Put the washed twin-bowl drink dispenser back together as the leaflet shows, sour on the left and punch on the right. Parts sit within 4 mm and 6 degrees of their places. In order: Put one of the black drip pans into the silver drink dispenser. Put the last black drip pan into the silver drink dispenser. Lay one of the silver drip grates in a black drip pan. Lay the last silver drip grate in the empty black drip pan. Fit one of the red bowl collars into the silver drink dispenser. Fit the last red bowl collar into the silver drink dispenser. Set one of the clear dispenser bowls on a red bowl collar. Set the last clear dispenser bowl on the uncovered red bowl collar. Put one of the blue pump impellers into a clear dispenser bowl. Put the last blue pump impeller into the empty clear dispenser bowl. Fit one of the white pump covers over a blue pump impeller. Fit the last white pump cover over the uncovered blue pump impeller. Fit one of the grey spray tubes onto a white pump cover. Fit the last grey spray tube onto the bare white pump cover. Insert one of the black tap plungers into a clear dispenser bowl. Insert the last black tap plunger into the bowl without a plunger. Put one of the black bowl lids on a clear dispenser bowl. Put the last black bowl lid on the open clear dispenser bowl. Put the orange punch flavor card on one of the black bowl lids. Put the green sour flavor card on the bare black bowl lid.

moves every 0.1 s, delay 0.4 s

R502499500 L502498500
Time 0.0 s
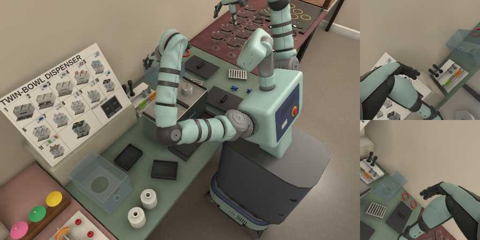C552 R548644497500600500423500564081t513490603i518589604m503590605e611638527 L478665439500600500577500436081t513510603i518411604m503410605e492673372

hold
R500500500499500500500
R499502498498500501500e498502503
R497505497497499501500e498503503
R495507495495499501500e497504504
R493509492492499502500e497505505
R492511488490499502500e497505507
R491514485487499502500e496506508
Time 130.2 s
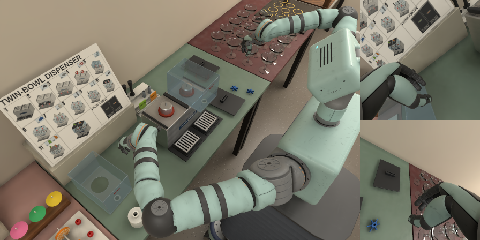C552 R581692506499600500474500597020t512523604i517556605m503556605e661632479 L452714377504600498591495460019t512477605i518445605m503444605e489656297

L485492485499483496500
L485493486500483496500
L485495486500482496500
L485496487500483496500
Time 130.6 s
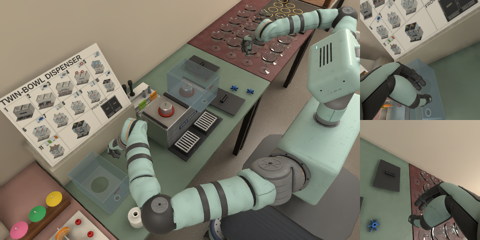C552 R581692506499600500474500597020t512523604i517556605m503556605e661632479 L445708371512599498598488486019t512477605i518445605m503444605e489652298

L484497487501483496500
L484498486501482496500
L485499486501483496500
L485501486502483496500
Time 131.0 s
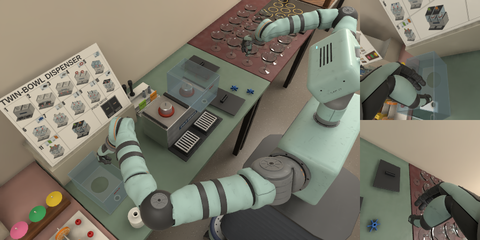C552 R581692506499600500474500597020t512523604i517556605m503556605e661632479 L439706365519598502597481513019t512477605i518445605m503444605e489651300

L484502485502483496500
L484502484502483497500
L484503483502482497500
L484504482502482497500
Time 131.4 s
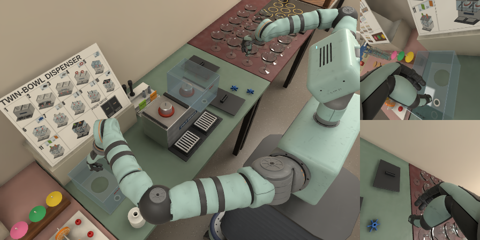C552 R581692506499600500474500597020t512523604i517556605m503556605e661632479 L431706359524597510589474538019t512477605i518445605m503444605e488651303

L484504482503483497500
L483504481503484498500
L483504482502485498500
L486502485502489499500
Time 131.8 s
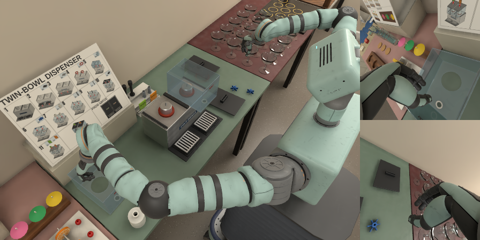C552 R581692506499600500474500597020t512523604i517556605m503556605e661632479 L424708352526594520574467559019t512477605i518445605m503444605e487653307

L491501489501493500500
L496500494500496500500
L500498498
hold
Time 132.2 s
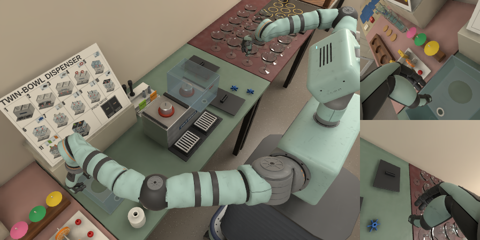C552 R581692506499600500474500597020t512523604i517556605m503556605e661632479 L416710345524592530556461573020t512477605i518445605m503444605e486656313

hold
hold
hold
L501507500
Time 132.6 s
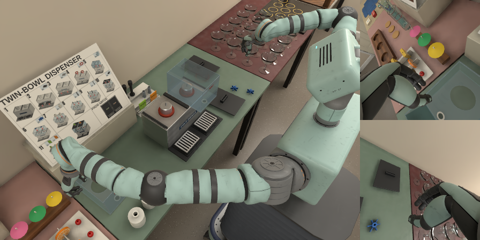C552 R581692506499600500474500597020t512523604i517556605m503556605e661632479 L414711343523592532552461576020t512477605i518445605m503444605e485657316

L502517500
L502523500501500501500
L502526500
L501522500
L501515500
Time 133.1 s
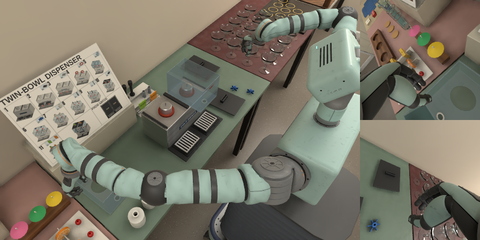C552 R581692506499600500474500597020t512523604i517556605m503556605e661632479 L413713343523592532553461576020t512477605i518445605m503444605e485657316

L502508500
hold
hold
hold
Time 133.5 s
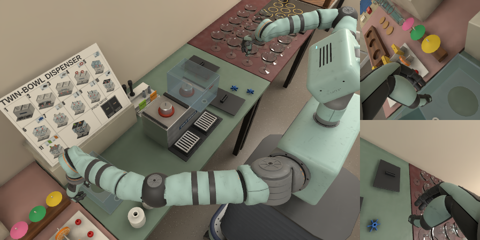C552 R581692506499600500474500597020t512523604i517556605m503556605e661632479 L413724343522592533553461575020t512477605i518445605m503444605e485663317

hold
hold
L502497499
L503497499
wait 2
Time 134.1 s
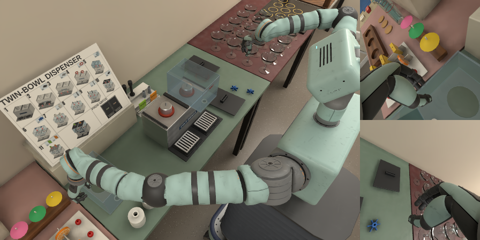C552 R581692506499600500474500597020t512523604i517556605m503556605e661632479 L414726343522592533553461575020t512477605i518445605m503444605e486664318

hold
L501499500t500494500i500505500m500505500
hold
Lt500494500i500505500m500505500
Lt500494500i500505500m500505500
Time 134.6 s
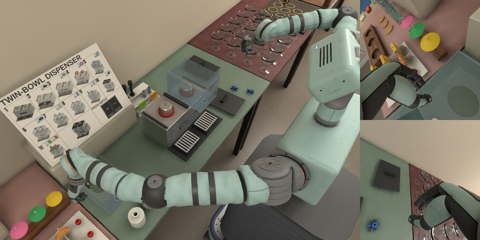C552 R581692506499600500474500597020t512523604i517556605m503556605e661632479 L414725343522592533553461575020t512477605i518445605m503444605e486664317

Lt500494500i500505500m500505500
Lt500494500i500506500m500505500
Lt500497499i500502500m500501500
Lt501492497i499505498m500502499
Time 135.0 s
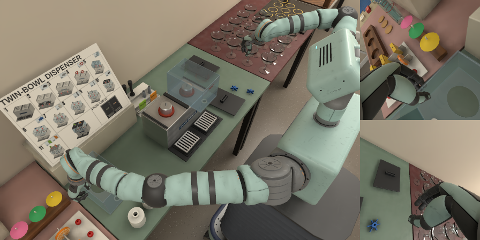C552 R581692506499600500474500597020t512523604i517556605m503556605e661632479 L414726343522592533553461575008t513471605i518450605m503449605e486664317

Lt502486495i499508497m500504498
Lt502485494i499510496m501505497
hold
Lt501488495
hold
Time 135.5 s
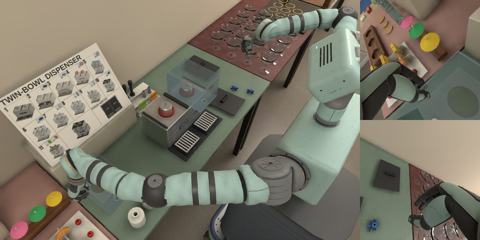C552 R581692506499600500474500597020t512523604i517556605m503556605e661632479 L414726343522592532553461575002t513467605i518453606m503452606e486664317

hold
hold
L502498499
hold
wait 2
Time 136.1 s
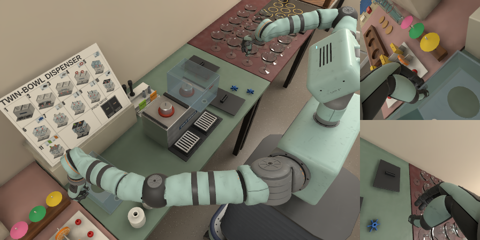C552 R581692506499600500474500597020t512523604i517556605m503556605e661632479 L414726343522592532553461575000t513466604i518453606m504453605e486664317

hold
hold
hold
L502494499
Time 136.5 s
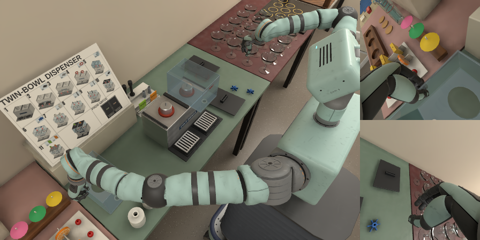C552 R581692506499600500474500597020t512523604i517556605m503556605e661632479 L414726343522592532553461575000t513466604i518453606m504453605e486664317

L502486500
L504474501
L507463503
L509454505500501499500e500477496
L511449508e501474498
L514449512501501499500e501477498
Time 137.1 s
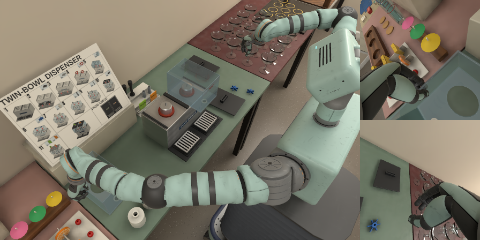C552 R580692506500600500474500597020t512523604i517556605m503556605e661632479 L414724343522592532553461576001t513466604i518453606m504452605e486663317

L518452517501501499500e502479499
L521457523e502479504
L522461529501501499500
L523466534
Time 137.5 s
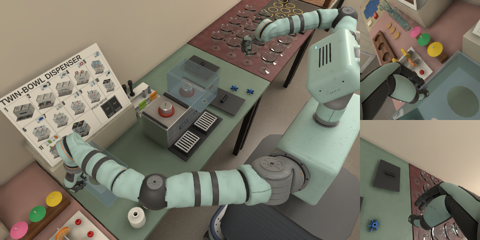C552 R581692506500600500474500597020t512523604i517556605m503556605e661632479 L416706346522592531554462575001t513466604i518453606m504452605e486653312

L523471538500502499500
L522475541
L522478543501501499500
L524481542501501499500
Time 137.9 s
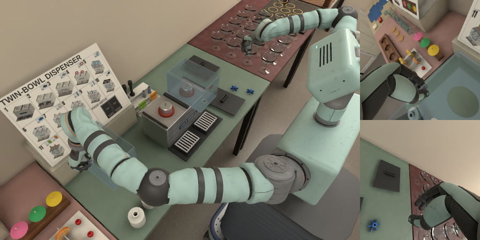C552 R580692506499600500474500597020t512523604i517556605m503556605e661632479 L424688355522592531554462575001t513466604i518453606m504452605e487644312

L526482540t501489497i499510496
L530484538501501499500
L534486536
L538488532
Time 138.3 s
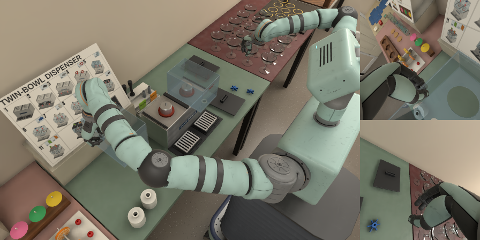C552 R580692506500600500474500597020t512523604i517556605m503556605e661632479 L434678374523592530556462574001t513466604i518453606m504452605e487638322

L542491526e508481511
L545494522501501499500e511474508
L547495519e513472509
L544495518e514475512
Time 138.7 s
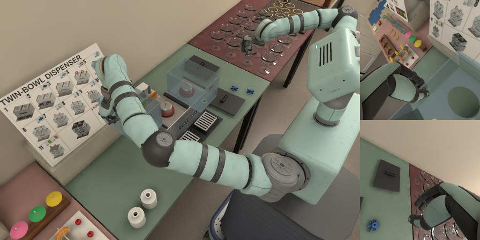C552 R581692506499600500474500597020t512523604i517556605m503556605e661632479 L446672391524592530557462573001t513466604i518453606m504452605e489633332

L538496519e514480516
L529498517e513484517
L519500511e510489513
L510501505
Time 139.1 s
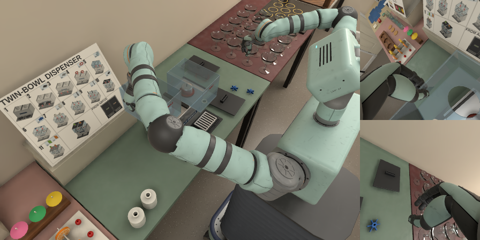C552 R581692506499600500474500597020t512523604i517556605m503556605e661632479 L466670403524592530557462573001t513466605i518453606m504452605e494622336

L504499501
hold
hold
hold
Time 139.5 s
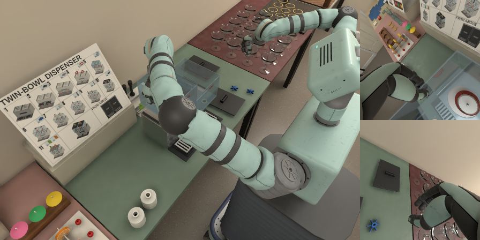C552 R581692507499600500474500597020t512523604i517556605m503556605e661632479 L479670410524592530557462573001t513466605i518453606m504452605e500614342

hold
hold
L500498497
hold
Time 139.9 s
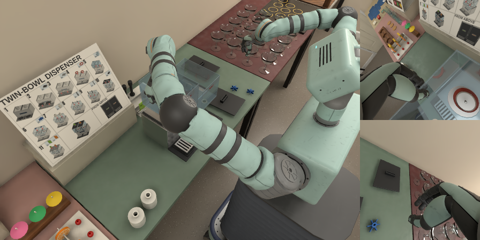C552 R581692506499600500474500597020t512523604i517556605m503556605e661632479 L480671411524592530557462573001t513466605i518453606m504452605e500614342

L500498498501500499500
hold
hold
L503500501501499500500
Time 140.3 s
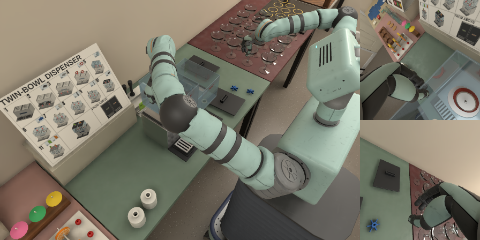C552 R581692507499600500474500597020t512523604i517556605m503556605e661632479 L480671411524592530557462573001t513466605i518453606m504452605e500614342

L506504504501499501500e503499508
L505511504e502501509
L504517502
L502520500501500500500
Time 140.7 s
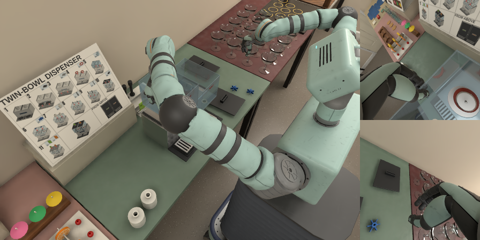C552 R581692506499600500474500597020t512523604i517556605m503556605e661632479 L480671411525592530557461572001t513466605i518453606m504452605e500614342

L500520498
L500515498
L500510498
L501504498
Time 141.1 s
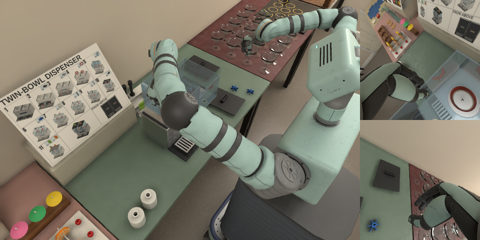C552 R581692507499600500474500597020t512523604i517556605m503556605e661632479 L482677413523592530557462573001t513466605i518453606m504452605e500615345

hold
hold
hold
hold
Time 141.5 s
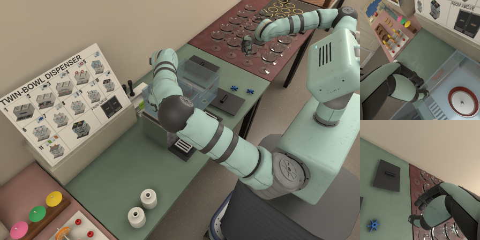C552 R581692506499600500474500597020t512523604i517556605m503556605e661632479 L481685413523592530557462573001t513466605i518453606m504452605e499618345

L500498498
L500499498
L500501498
L501501498
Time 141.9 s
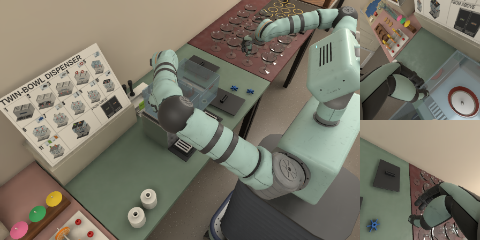C552 R581692506499600500474500597020t512523604i517556605m503556605e661632479 L482685413523592531557462573001t513466605i518453606m504452605e498619345

L501501498
L500502499
L500502499
L501500498
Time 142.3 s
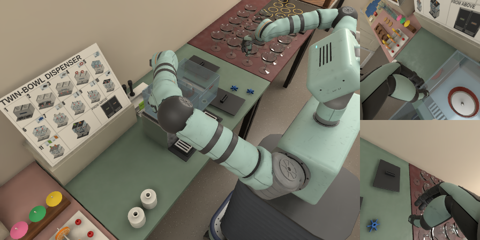C552 R581692506499600500474500597020t512523604i517556605m503556605e661632479 L481686413523592531557462573001t513466605i518453606m504452605e498619345

hold
hold
hold
Rt500499501i500502501
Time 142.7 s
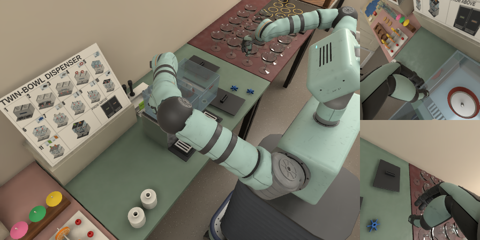C552 R581692506499600500474500597020t512523604i517556605m503556605e661632479 L481688413523592530557462573001t513466605i518453606m504452605e498620346

Rt500492502i500510502m500494497
Rt500480502i498521502m501485482
Rt500473500i496526499m501483469
Rt501475497i496522496m500490466
Rt501484497i499513496m500495478
